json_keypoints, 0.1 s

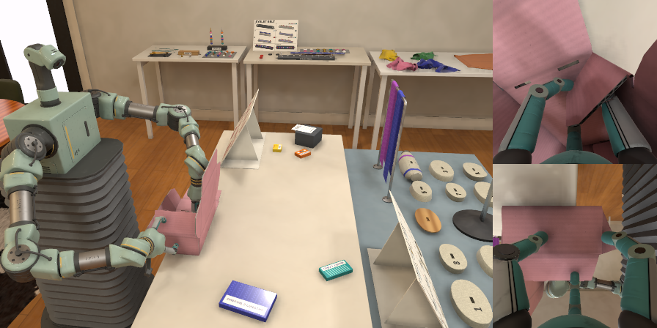R 446 -206 80, 0 88 -48, -87 24 44, 92, tips 0 -54 147, 46 27 147, -47 27 146. L 524 17 16, -1 1 -100, 99 11 -1, 0, tips 0 3 145, 11 -4 145, -6 -5 145. Base. Camera 896 -1203 942, -13 86 -48, 99 14 -2
{"right": {"points": [445.9, -311.0, 138.3, 494.8, -219.5, 56.1, 398.1, -192.2, 104.8], "thumb": [0.0, -54.0, 146.7], "index": [46.5, 26.8, 146.7], "middle": [-46.7, 26.9, 146.3]}, "left": {"points": [524.9, 16.0, 136.4, 533.6, 17.9, 16.4, 513.7, 15.8, 16.6], "thumb": [0.0, 3.0, 145.4], "index": [11.2, -3.9, 144.9], "middle": [-5.7, -5.4, 145.4]}, "base": [0.0, 0.0, 0.000]}

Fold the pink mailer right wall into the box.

{"right": {"points": [447.9, -286.7, 157.2, 496.2, -215.3, 56.8, 399.9, -178.0, 98.9], "thumb": [0.0, -53.5, 146.6], "index": [46.2, 26.6, 146.7], "middle": [-45.9, 26.8, 146.6]}, "left": {"points": [526.1, 17.5, 114.3, 529.8, 19.7, -6.1, 509.9, 17.8, -5.1], "thumb": [0.0, -6.0, 140.0], "index": [-3.0, 1.9, 137.9], "middle": [6.0, 3.2, 137.7]}, "base": [0.1, 0.1, 0.000]}
